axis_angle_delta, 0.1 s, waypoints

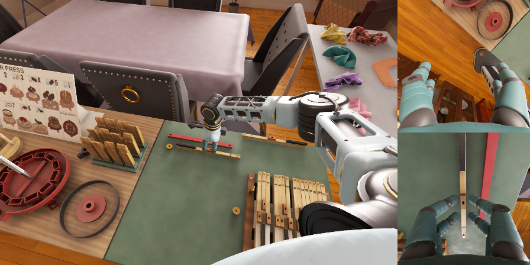R 510 -260 58, 0 0 -100, 80 -60 0, 16, tips 19 -16 131, 19 16 131, -19 16 131, -19 -16 131. L 339 408 371, 0 0 -100, 0 -100 0, 112, tips 19 66 131, 19 -66 131, -19 -66 131, -19 66 131. Base. Camera 122 -30 729, 56 -25 -79, -41 -91 0

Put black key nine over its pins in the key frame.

right position: 0.0 -0.1 -0.1; rotation: -0.14 -0.47 0.87 0.8; gripper: 1.6; thumb: 0.0 0.1 -0.1; index: 0.0 -0.1 -0.1; middle: 0.0 0.0 0.0; ring: 0.0 0.1 0.0
left position: 0.1 -0.1 0.0
base: 0.0 0.0 0.0
